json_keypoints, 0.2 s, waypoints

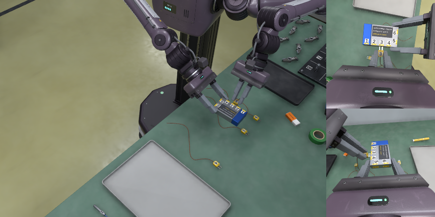R 455 357 167, 11 85 -51, 99 -12 0, 60. L 404 404 173, 48 -7 -87, -12 -99 1, 15. Camera 1217 590 1059, -55 -33 -77, -53 85 2
{"right": {"points": [441.7, 254.6, 229.1, 415.1, 361.6, 167.2, 494.3, 351.7, 167.5]}, "left": {"points": [346.0, 412.3, 277.4, 401.9, 386.5, 172.9, 406.2, 420.8, 172.5]}}

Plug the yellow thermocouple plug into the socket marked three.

{"right": {"points": [440.9, 254.5, 229.7, 422.1, 360.2, 168.6, 480.6, 354.1, 168.2]}, "left": {"points": [349.2, 412.2, 277.2, 407.2, 393.1, 173.4, 409.6, 413.2, 173.1]}}
